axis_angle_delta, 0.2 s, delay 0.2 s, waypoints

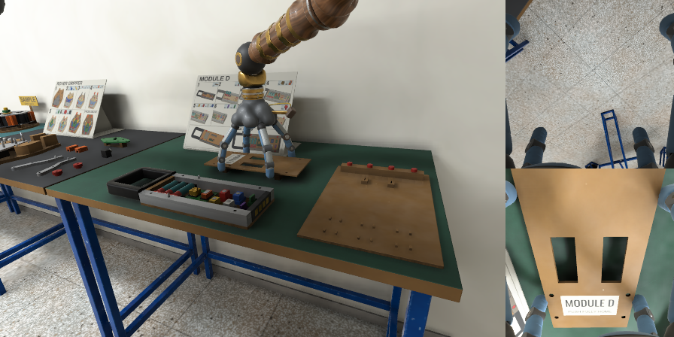R 705 -124 27, 0 0 -100, -68 73 0, 195, tips 0 -112 177, 106 0 179, 1 107 179, -107 0 179. L 249 868 216, 0 0 -100, 0 -100 0, 195, tips 0 110 179, 110 0 179, 0 -110 179, -110 0 179. Base. Camera -25 -467 306, 84 41 -35, 42 -91 -6

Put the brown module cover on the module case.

right position: 0.0 0.0 0.0; rotation: 0.28 0.91 -0.31 0.3; gripper: 17.7; thumb: 0.0 1.0 0.4; index: -1.7 -0.1 0.3; middle: -0.1 -1.9 0.3; ring: 1.6 0.0 0.4
left position: 0.0 -0.1 0.0
